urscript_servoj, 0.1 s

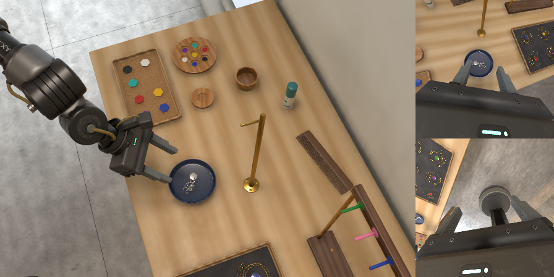R joints 141 -15 -125 77 -49 58 -172, 494 65 1082, 0 0 -100, 0 -100 0, 110. L joints 64 120 -72 138 -43 -20 122, 324 588 929, 63 19 -75, 28 -96 -1, 55. Torso joints 632. Camera 576 313 1777, -21 38 -90, 90 43 -3
servoj([2.4601, -0.2608, -2.1869, 1.3434, -0.8597, 1.0169, -3.0033]) # right
rq_move(0) # right
servoj([1.1162, 2.1002, -1.2609, 2.4068, -0.7518, -0.3418, 2.1213]) # left
rq_move(127) # left
set_torso([0.632])

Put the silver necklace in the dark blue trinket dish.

servoj([2.4600, -0.2619, -2.1872, 1.3420, -0.8597, 1.0173, -3.0033]) # right
servoj([1.1018, 2.1337, -1.1908, 2.4235, -0.7867, -0.2925, 2.1545]) # left
